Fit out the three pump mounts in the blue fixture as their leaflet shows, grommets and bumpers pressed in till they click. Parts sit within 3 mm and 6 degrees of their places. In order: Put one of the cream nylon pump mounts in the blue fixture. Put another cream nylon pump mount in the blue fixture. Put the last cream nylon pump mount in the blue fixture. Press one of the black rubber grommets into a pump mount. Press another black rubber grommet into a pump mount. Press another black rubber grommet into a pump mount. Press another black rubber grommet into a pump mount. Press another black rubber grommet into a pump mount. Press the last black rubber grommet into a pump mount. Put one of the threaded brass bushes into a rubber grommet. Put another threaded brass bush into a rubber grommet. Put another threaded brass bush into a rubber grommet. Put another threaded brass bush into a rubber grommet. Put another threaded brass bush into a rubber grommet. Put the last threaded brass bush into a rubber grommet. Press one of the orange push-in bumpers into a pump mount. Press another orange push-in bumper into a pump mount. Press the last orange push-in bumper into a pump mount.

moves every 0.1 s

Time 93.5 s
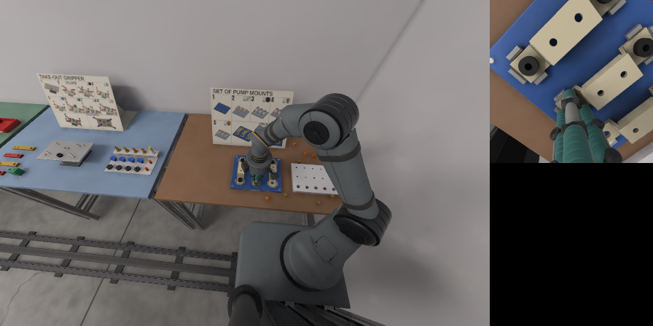C556 R512679340500600501509499600021e540561312 E505556

R500497500
hold
hold
hold
R500502500
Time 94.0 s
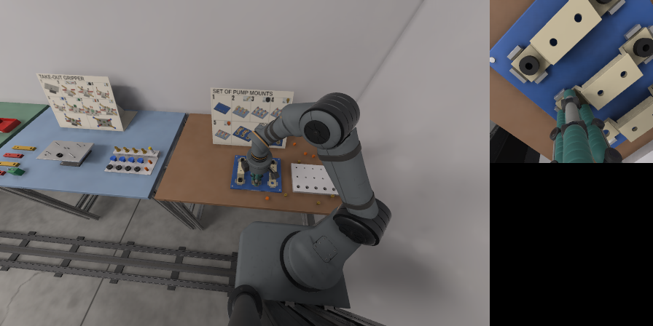C556 R512678340500600500509500600021e540561312 E505556

R500503500500500500510
R500502500500500500508
hold
hold
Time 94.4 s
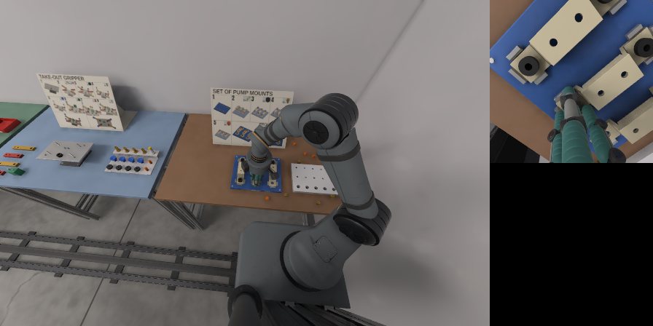C556 R512679340500600500509500600029e540561312 E505556

hold
hold
R500492500
R500481500
R502466501
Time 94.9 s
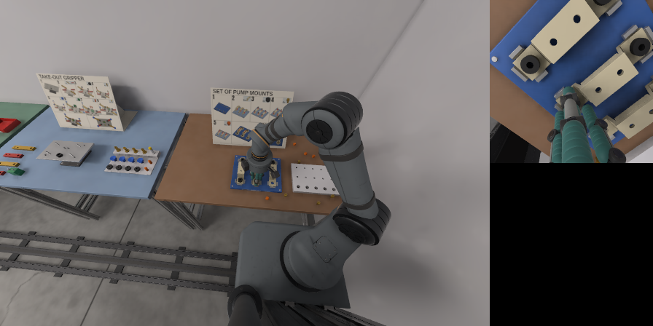C556 R512677340500600500509500600029e542559311 E505556

R507458503500500500505e520482485
R522467511e524488490
R539483519
R548497524
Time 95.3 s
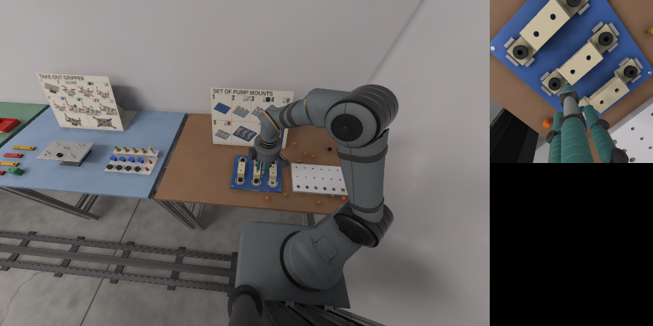C556 R521662345500600501509500600034e551553307 E505556

R550504525
R549506525
R549507526
R550507526
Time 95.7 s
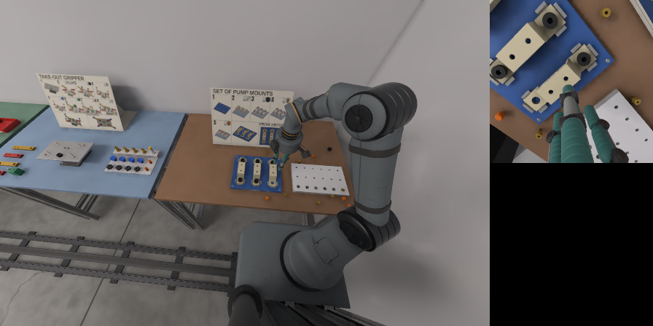C556 R542664355499600500509501600034e561555312 E505556

R550506526
R550506525
R550507525
R550507525
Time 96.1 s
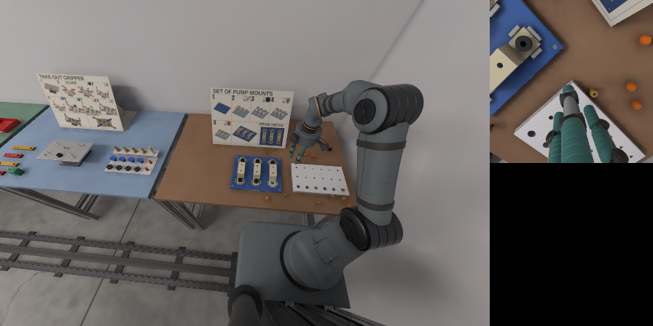C556 R561666365499600499509501600034e571558319 E505556

R549506525
R549506525e524517515
R549506526501501499500
R550506525
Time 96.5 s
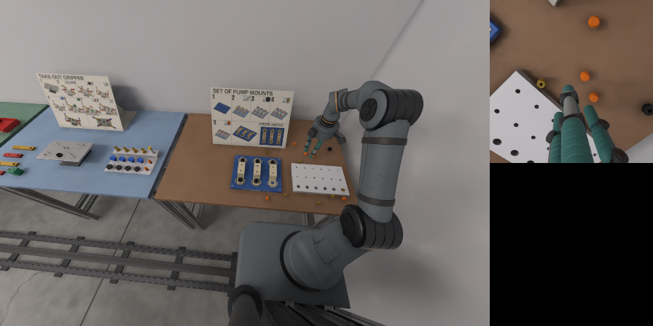C556 R582669375499600499509501600034e582565326 E505556

R549506526
R549507526
R549507525
R548507524
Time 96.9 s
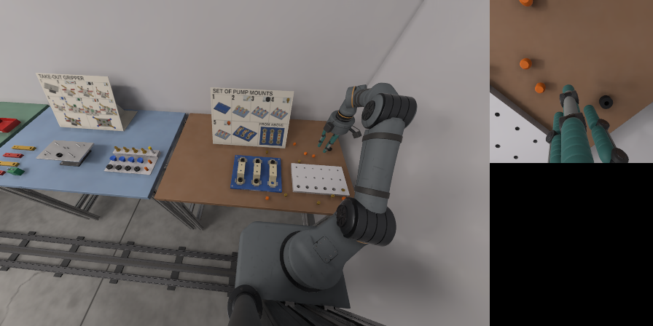C556 R604672386499600499510501600034e592575335 E505556

R545507523
R531510517
R515513509
R504509504
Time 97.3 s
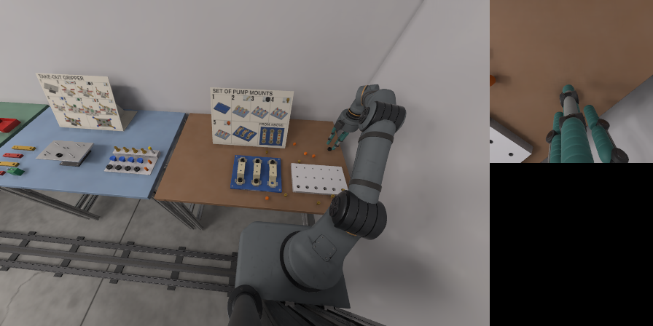C556 R620676394499600499509501600034e598586342 E505556

hold
hold
hold
R498505497
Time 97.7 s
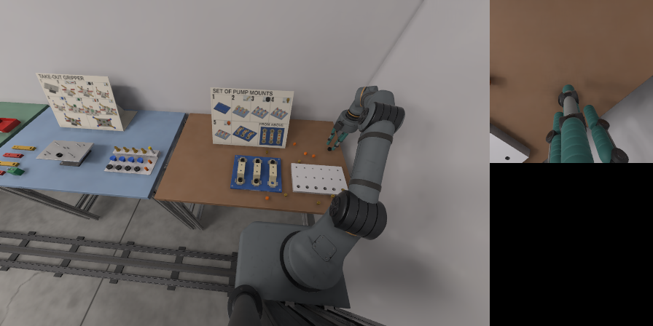C556 R620677394499600500510500600034e599586342 E505556

R495509495
R496512496
R498511498
R500508499
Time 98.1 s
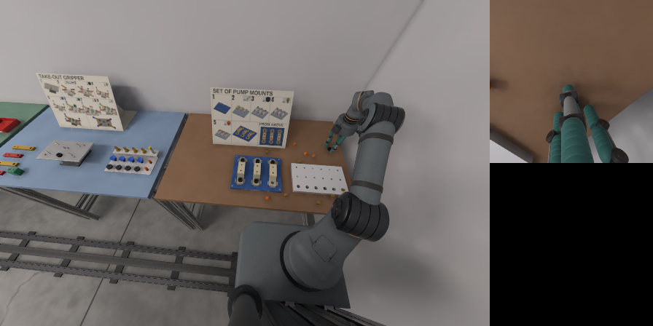C556 R619681393500600500510500600034e599587342 E505556

hold
hold
hold
R500500500500500500487
hold
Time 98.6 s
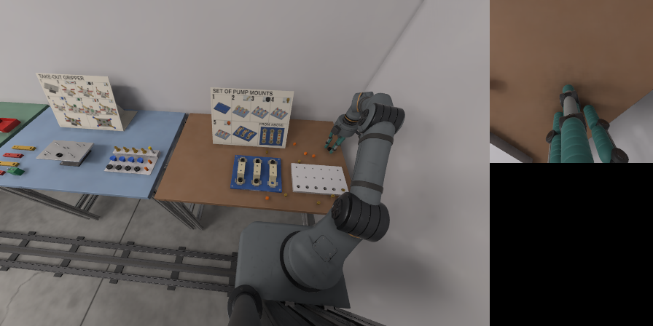C556 R619682393500600500510500600034e599587342 E505556

hold
hold
hold
hold
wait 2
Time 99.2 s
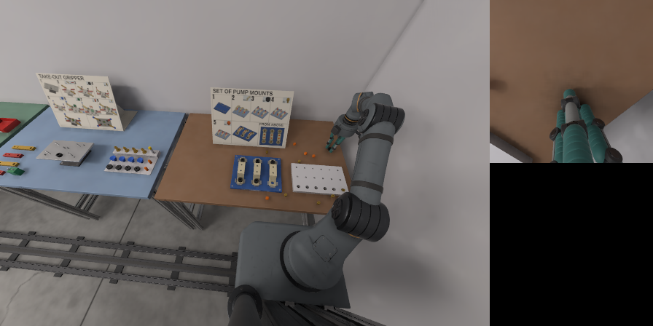C556 R619682393500600500510500600022e599587342 E505556

R499491500
R497482498
R484477490
R470477481e486470479
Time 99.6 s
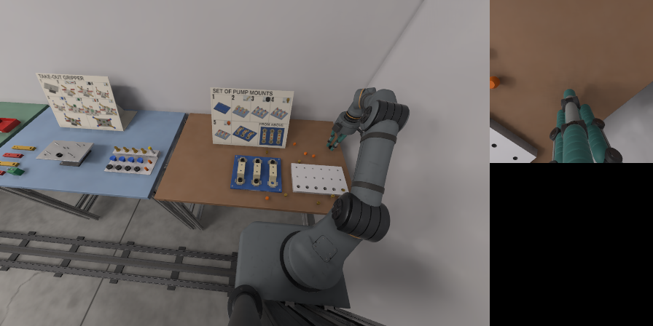C556 R616676391500600500510500600021e597581339 E505556

R459482475
R455489471
R452493470
R452493470
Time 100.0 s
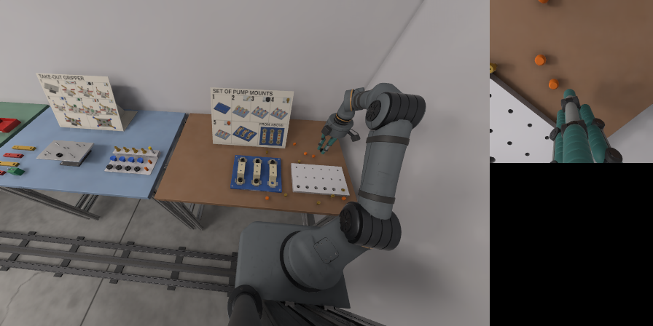C556 R598670380500600501510499600021e588568328 E505556

R452492469
R452492469
R452493470
R452493470
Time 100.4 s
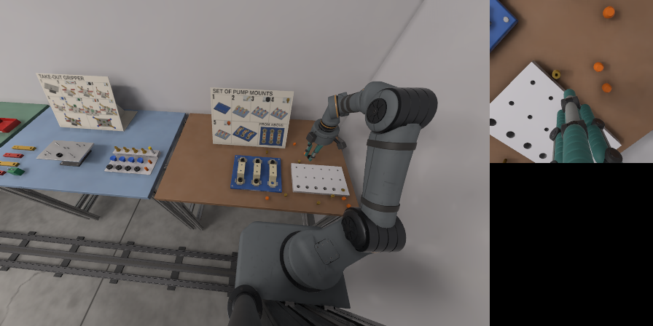C556 R577667367501600501510499600021e578559318 E505556

R452492470
R452492470
R452493470e481493480
R452493470e481493481
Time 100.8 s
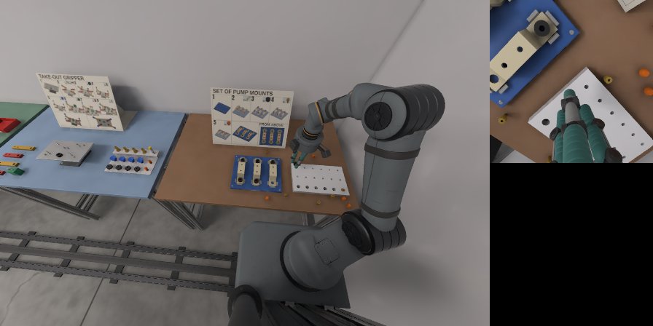C556 R557664354501600501510499600021e569553308 E505556

R452492470
R453494471
R458502474
R466512479
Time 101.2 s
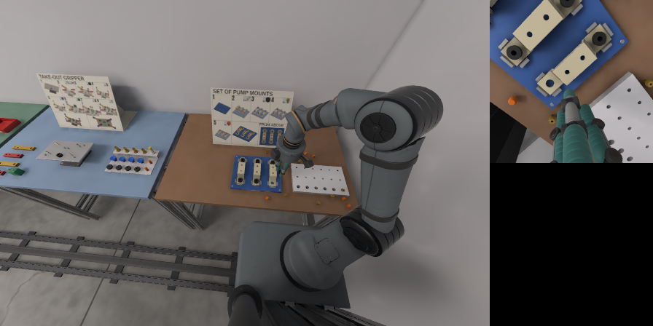C556 R540662343501600501510499600021e560550302 E505556

R479523488
R492531496
R498530500
R500523501
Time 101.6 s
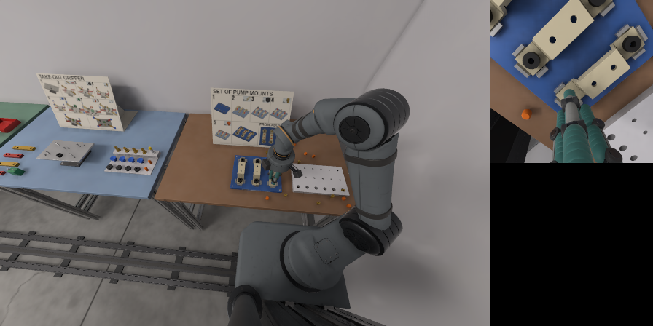C556 R532674338501600500510500600022e554555306 E505556

R500512500
hold
hold
hold
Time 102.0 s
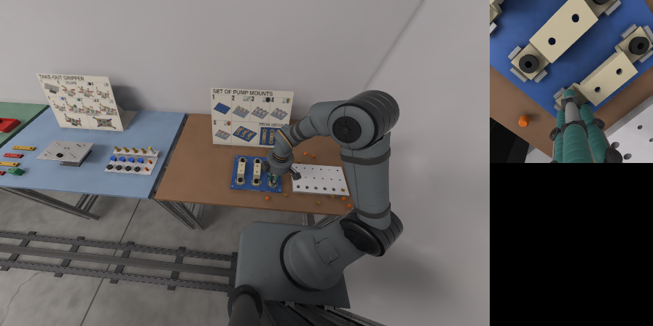C556 R532677338500600500510500600022e553556308 E505556

R500501500
R499503500
R499504500
R500504501
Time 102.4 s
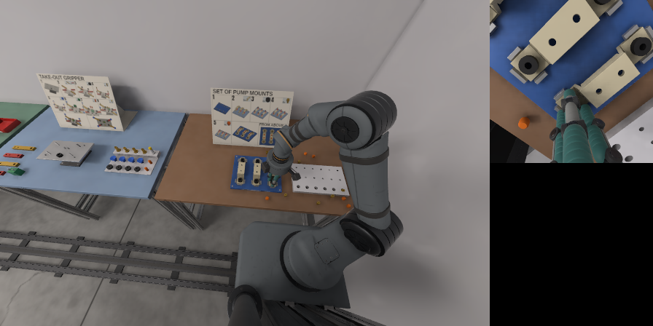C556 R532678338500600500510500600022e553557308 E505556

hold
R500501500
hold
R500500499500500500490
R500500500500499500490
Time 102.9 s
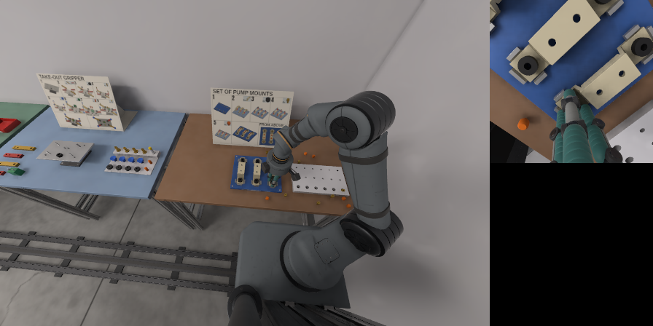C556 R532678338500600500510500600022e552557309 E505556

R500500500500500500490
hold
R500500500500500500500
hold
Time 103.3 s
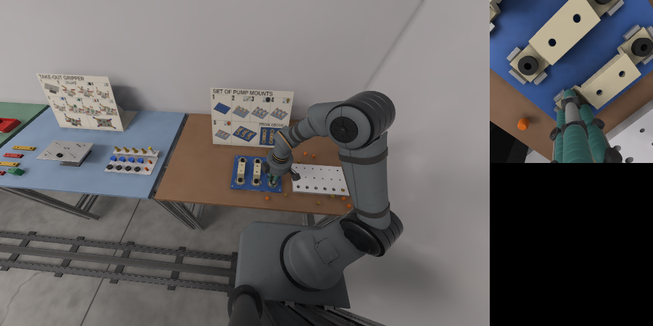C556 R532678339500600500510500600021e552557309 E505556

hold
hold
R500503500
R500506500
R500509500
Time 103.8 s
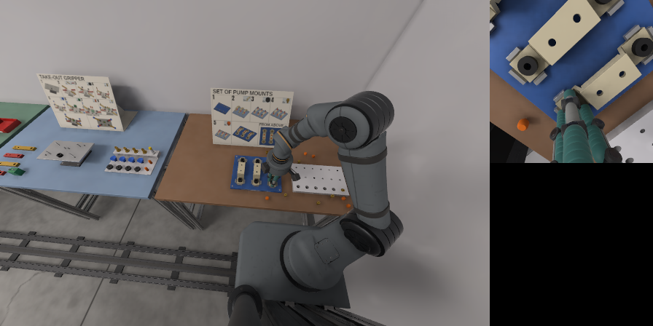C556 R532679339500600500510500600021e552558309 E505556

R500511500
R500511500
hold
R500507500
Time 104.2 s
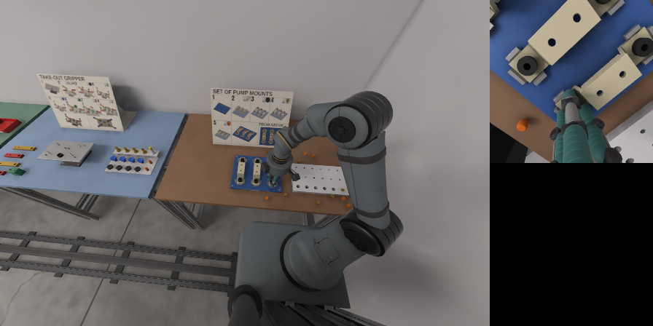C556 R532679339500600501509499600021e552558310 E505556

R500504500
R500500500
R500497500
R500496500
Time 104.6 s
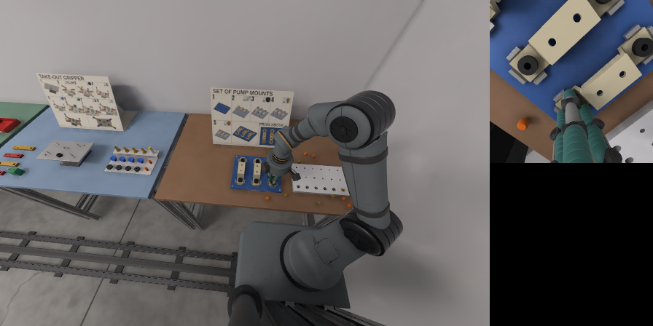C556 R532678338500600500509500600021e552557309 E505556

hold
hold
hold
R500502500
R500503500500500500510
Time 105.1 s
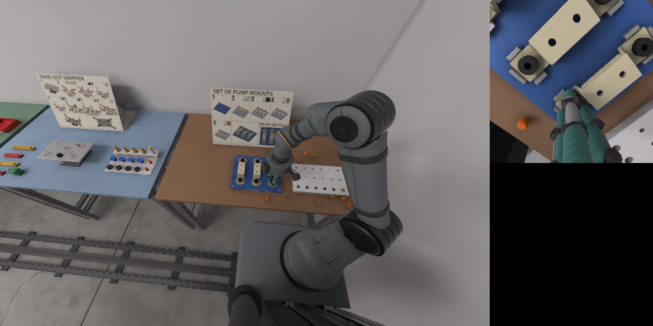C556 R532678339500600500509500600021e552557309 E505556

R500502500500500500508
hold
hold
hold
hold
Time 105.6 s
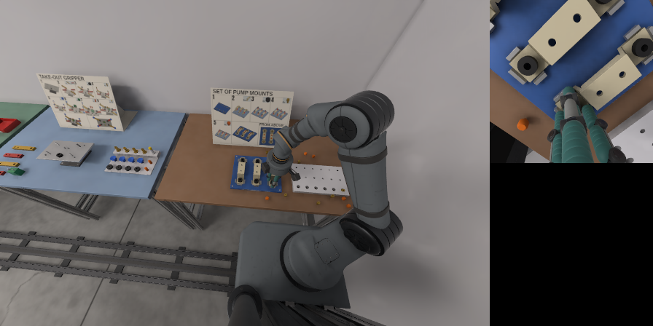C556 R532679339500600500509500600029e552557309 E505556

R500492500
R502485498
R509482490
R518485480500500500496
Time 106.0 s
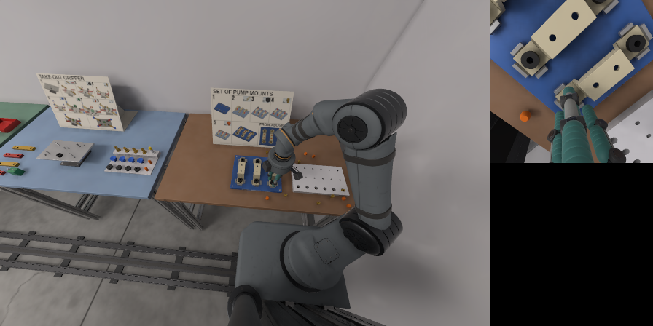C556 R534673337500600500509500600029e555554305 E505556

R525497471e517492476
R528510468e514498480
R523512474
R515508484
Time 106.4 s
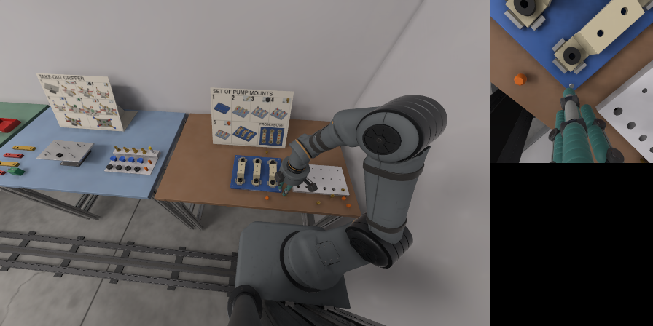C556 R544675325500600501509499600025e561551297 E505556

R507504493
hold
hold
hold
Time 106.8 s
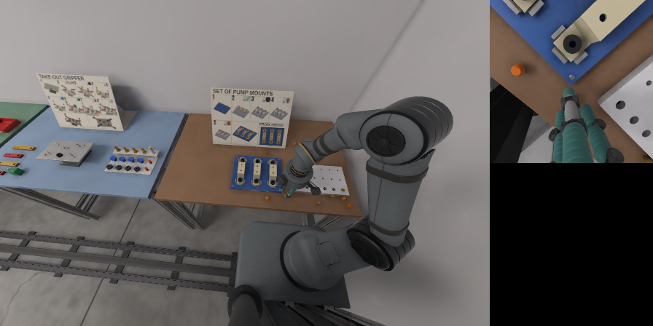C556 R546676323500600500509500600025e562551296 E505556

R500504500
R500509499
R500512499
R500510500
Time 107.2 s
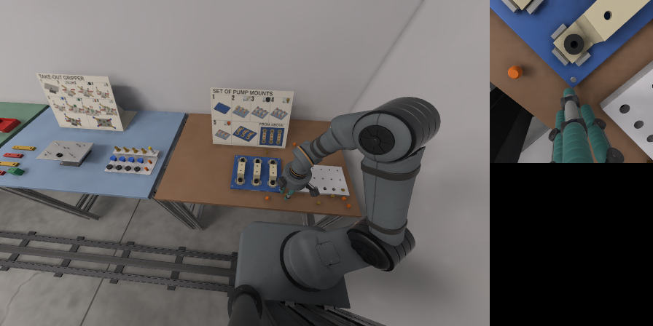C556 R546679323500600500509500600025e561553298 E505556

R500506500
hold
hold
hold
R500500500500500500475
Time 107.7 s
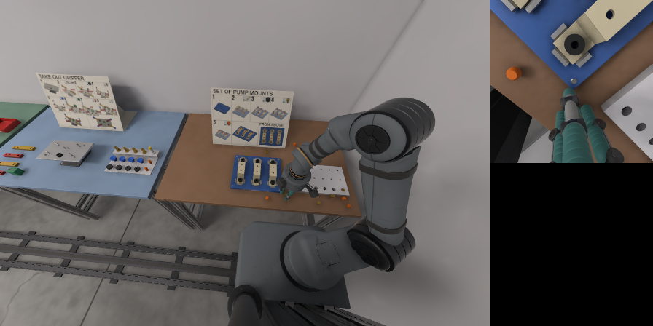C556 R546680323500600500509500600025e560554299 E505556

hold
hold
hold
hold
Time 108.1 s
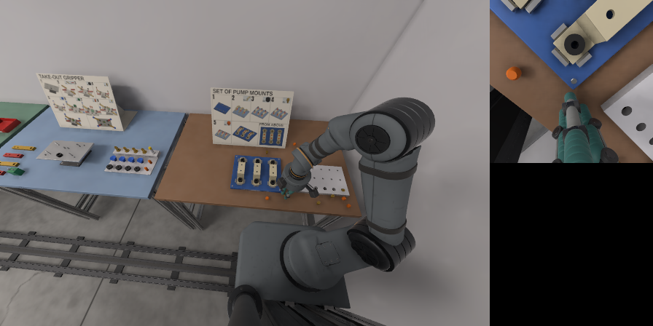C556 R546680323500600500509500600013e560554299 E505556

hold
hold
hold
hold
hold
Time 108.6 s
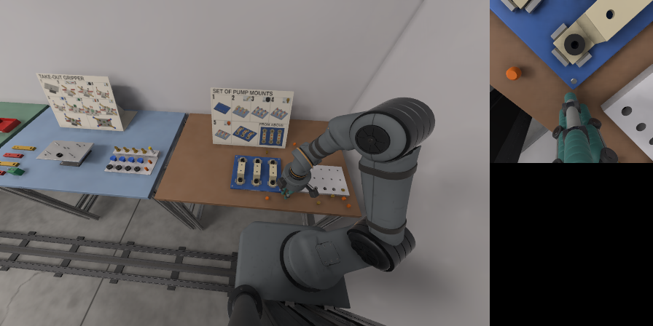C556 R546680323500600500509500600012e560554299 E505556

R500492500
R497484501
R484479506
R469480511
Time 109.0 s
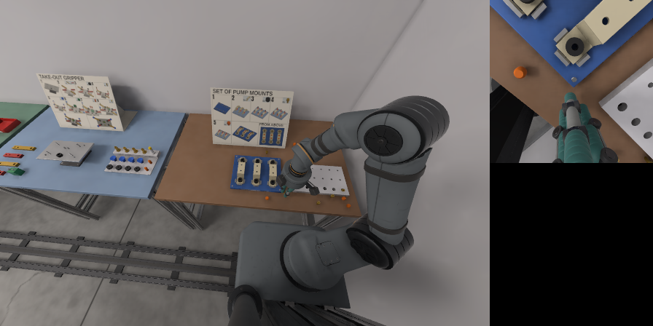C556 R543675324500600501509500600012e560551296 E505556

R456487516
R450494518
R448498518
R448498518
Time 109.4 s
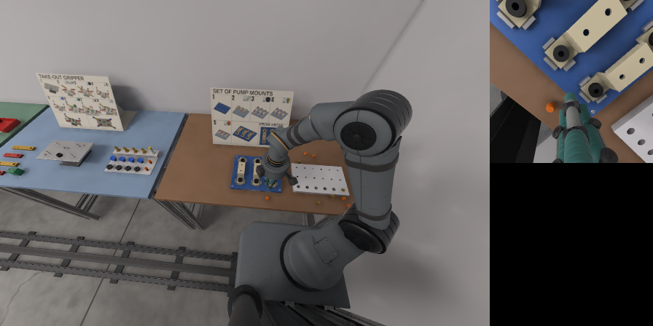C556 R526671330501600500510500600012e550553302 E505556

R448498517e470513515
R448498518
R450498517
R454499516
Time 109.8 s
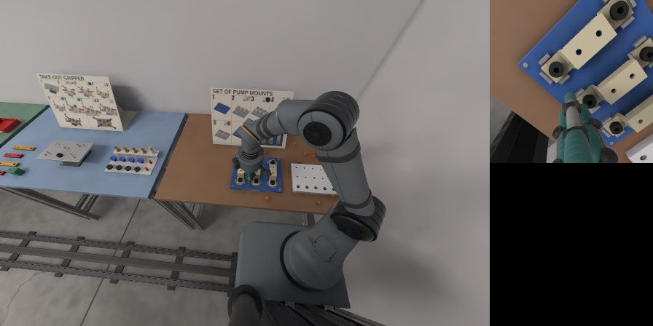C556 R501670339501600500510500600012e536559310 E505556

R468504512
R484509506
R495507502
hold
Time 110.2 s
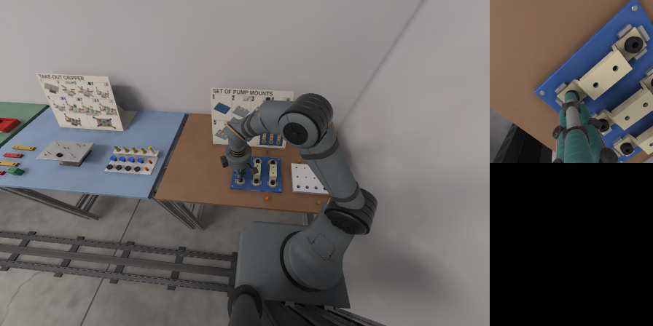C556 R492673342501600500509500600012e529562314 E505556

R501500500
hold
hold
R501502500
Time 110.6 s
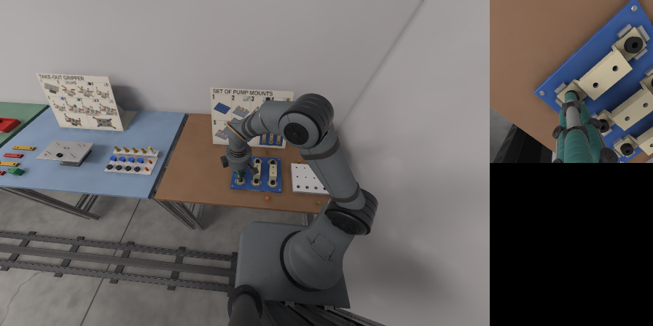C556 R492673342500600500509500600012e530562314 E505556

R501504501
R501504501
R501504500
hold
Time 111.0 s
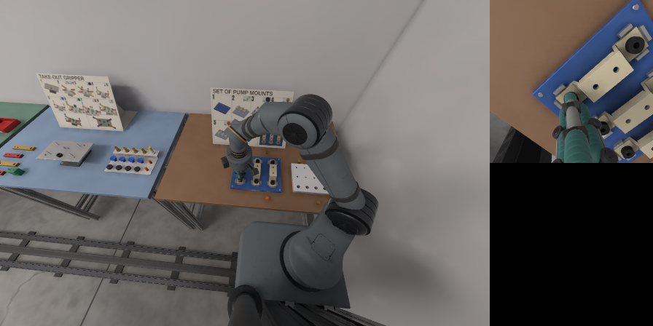C556 R493674342500600500509500600012e529563314 E505556

R500501500
hold
hold
R500503500
R500505500
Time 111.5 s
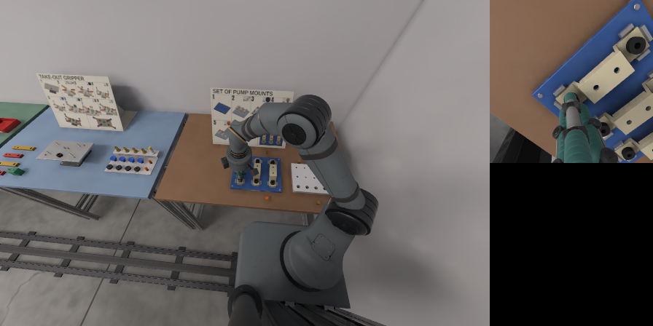C556 R493675342500600500509500600012e529563314 E505556

R500506500
R500506500500500500510
R500504499500500500508
hold
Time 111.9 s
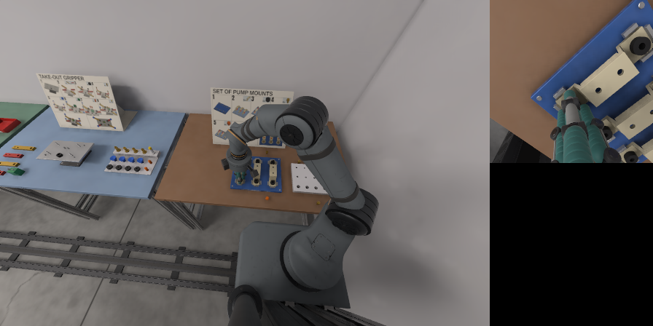C556 R493677342500600500509500600020e528565315 E505556

R500500500
hold
hold
R500493500
R500483500
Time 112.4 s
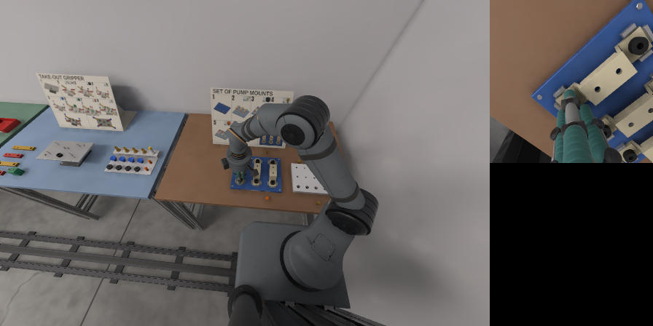C556 R493675342500600500509500600020e529564315 E505556

R503470503
R507464508500500500505
R517475521
R526492533
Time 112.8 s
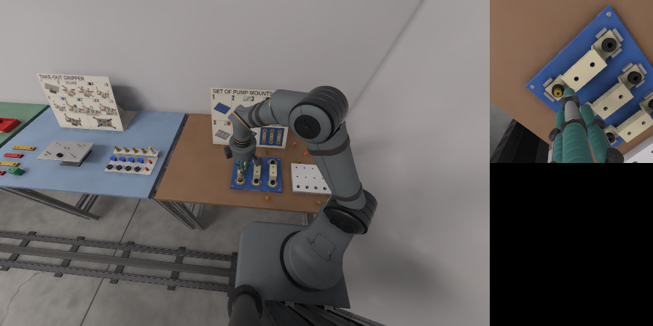C556 R498664348500600501509500600025e534558314 E505556

R532504540
R533509541e514513522
R532510540
R533510539
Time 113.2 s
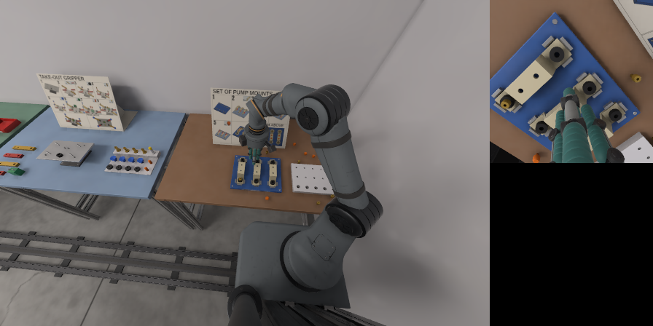C556 R511667365500600499509501600025e540563323 E505556

R532510540
R532510540
R531510538
R528510535
